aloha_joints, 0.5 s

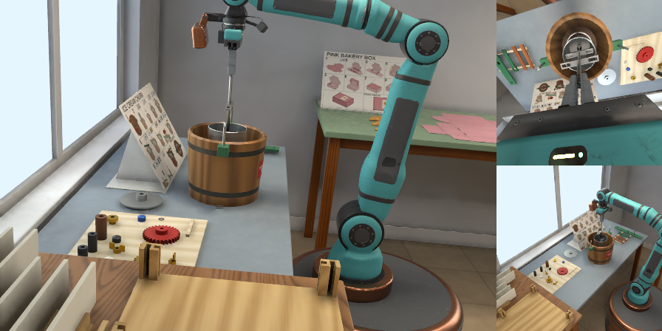R joints -5 -14 99 0 95 -3, 502 41 394, -1 0 -100, -14 99 0, 7. Base. Camera 168 1664 645, 15 -94 -31, -98 -18 8
[-0.095, -0.245, 1.731, -0.004, 1.660, -0.049, 0.06, 0.000, 0.000, 0.000]

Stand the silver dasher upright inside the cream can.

[-0.095, -0.258, 1.913, -0.004, 1.492, -0.048, 0.06, 0.000, 0.000, 0.000]
